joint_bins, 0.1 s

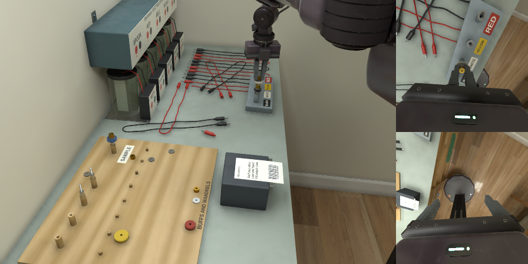R joints 157 23 -123 137 -43 40 -156, 300 -69 323, 0 0 -100, 0 -100 0, 110. L joints 88 2 -116 42 -70 18 120, 618 84 92, 0 -1 -100, -23 -97 1, 13. Torso joints 829. Base. Camera -377 631 635, 78 -25 -58, -30 -95 1

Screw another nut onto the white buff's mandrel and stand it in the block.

128 128 128 128 128 127 128 255 132 129 119 136 137 133 93 0 129 128 128 128
